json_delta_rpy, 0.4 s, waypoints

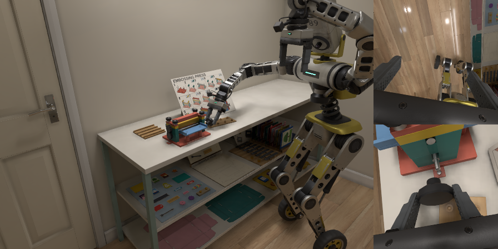R 564 -234 48, 54 22 -81, 40 -92 1, 54. L 458 317 442, 0 0 -100, 0 -100 0, 110. Base. Camera 1062 1123 622, -23 -90 -38, -96 27 -5

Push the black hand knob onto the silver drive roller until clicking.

{"right": {"position": {"x": 5.3, "y": -10.5, "z": -3.4}, "rotation": {"roll": 7.8, "pitch": -17.5, "yaw": -0.4}, "grip": 0.37}, "left": {"position": {"x": 0.3, "y": 0.2, "z": -0.2}}, "base": {"forward": 0.0, "left": 0.1, "turn_left": 0.0}}
